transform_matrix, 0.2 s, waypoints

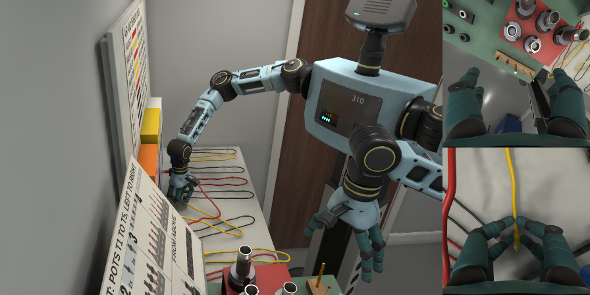R 439 -390 833, -1 3 -100, 96 29 0, 1, tips 19 -10 129, 19 7 128, -19 13 129, -19 -11 129. L 471 270 1175, 0 0 -100, 0 -100 0, 112, tips 19 66 131, 19 -66 131, -19 -66 131, -19 66 131. Base. Camera 952 484 1646, -54 -68 -49, -80 60 5
right matrix: -0.289 0.957 -0.007 0.439 0.957 0.289 0.033 -0.390 0.034 0.003 -0.999 0.833; gripper: 0.001; thumb: 0.019 -0.010 0.129; index: 0.019 0.007 0.128; middle: -0.019 0.013 0.129; ring: -0.019 -0.011 0.129
left matrix: 1.000 0.000 -0.001 0.471 0.000 -1.000 0.000 0.270 -0.001 0.000 -1.000 1.175; gripper: 0.112; thumb: 0.019 0.066 0.131; index: 0.019 -0.066 0.131; middle: -0.019 -0.066 0.131; ring: -0.019 0.066 0.131
base: 0.000 0.000 0.000

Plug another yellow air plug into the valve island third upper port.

right matrix: -0.291 0.957 -0.007 0.433 0.956 0.291 0.018 -0.386 0.020 -0.002 -1.000 0.836; gripper: 0.000; thumb: 0.019 0.000 0.124; index: 0.019 -0.007 0.121; middle: -0.019 -0.004 0.121; ring: -0.019 0.007 0.121
left matrix: 1.000 0.000 -0.001 0.471 0.000 -1.000 -0.001 0.271 -0.001 0.001 -1.000 1.175
